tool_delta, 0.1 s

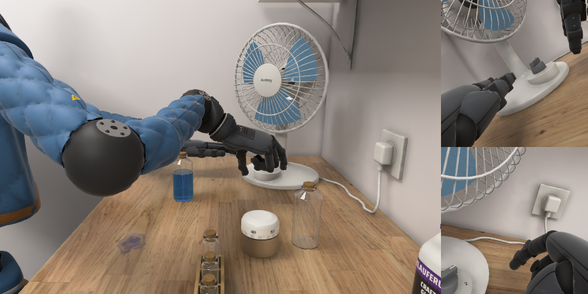R 101 233 717, 26 90 35, 94 -16 -29, 49, tips 17 1 124, 28 90 125, 6 44 75, -13 40 66. L -32 296 858, 46 89 1, -86 45 -25, 28, tips 58 -103 74, 33 -142 97, 6 -153 101, -22 -144 97. Camera 1210, 0 24 97, 100 0 0

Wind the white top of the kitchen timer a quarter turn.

R483505489503494487499t500500500i500500500m500500500r500500500 L503510493505504483500t499500500i500500500m500501501r500500500
